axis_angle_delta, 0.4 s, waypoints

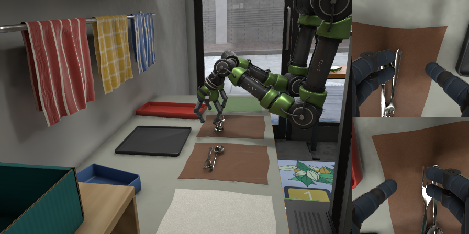R 501 -77 62, 0 0 -100, -100 0 0, 33, tips 0 -25 145, 12 26 146, -12 26 146. L 506 108 63, 0 0 -100, 100 0 0, 36, tips 0 27 145, 12 -27 147, -12 -26 146. Base. Camera 329 1328 515, 24 -91 -33, -97 -23 -6

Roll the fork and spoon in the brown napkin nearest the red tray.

right position: 1.5 1.5 -0.2; rotation: 0.75 -0.66 0.04 0.1; gripper: 3.6; thumb: 0.0 -0.3 0.1; index: 0.0 0.0 0.1; middle: 0.0 0.0 0.1
left position: 1.6 -0.8 -0.3; rotation: -0.27 -0.96 -0.06 0.1; gripper: 3.6; thumb: 0.0 0.1 0.0; index: 0.0 0.1 -0.1; middle: 0.0 0.0 0.1
base: 0.0 0.0 0.0
